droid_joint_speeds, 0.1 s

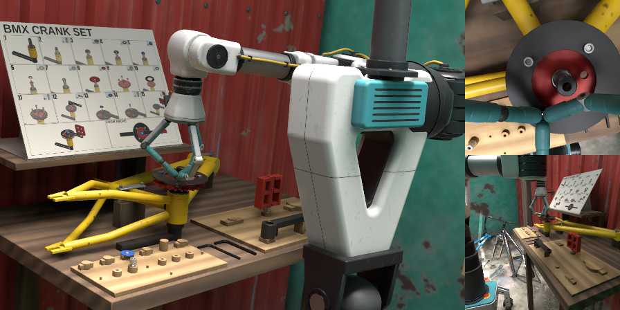R joints 92 28 -84 116 90 -95 -147, 516 -12 128, 0 0 -100, -59 -81 0, 4, tips 0 -8 167, 7 4 168, -8 5 167. Torso joints 308. Base. Camera -675 800 531, 76 -61 -22, -60 -79 11

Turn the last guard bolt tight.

[-0.01, 0.01, 0.01, 0.01, 0.01, -0.01, 2.00, 1.00, 0.000, 0.000, 0.000, 0.000, 0.000, 0.000, 0.000, 0.000, 0.000, 0.000, 0.000, 0.000, 0.00]
